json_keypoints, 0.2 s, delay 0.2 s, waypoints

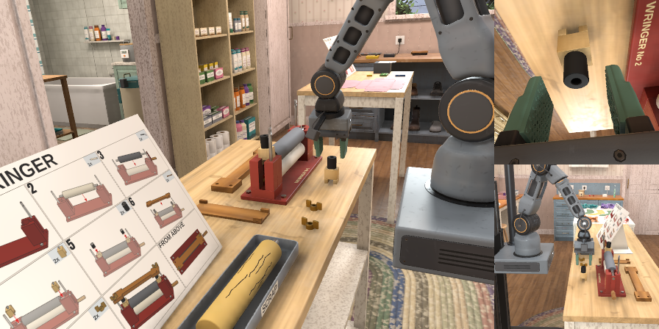R 362 -150 91, 0 -20 -98, 100 1 0, 50. Base. Camera 145 838 420, 40 -85 -34, -91 -40 -6
{"arm": {"points": [362.7, -125.6, 208.2, 327.2, -150.1, 90.8, 397.7, -149.6, 90.5]}, "base": [0.0, 0.0, 0.000]}

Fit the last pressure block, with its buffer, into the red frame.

{"arm": {"points": [363.1, -126.3, 165.4, 327.7, -150.4, 47.9, 398.2, -150.0, 47.7]}}
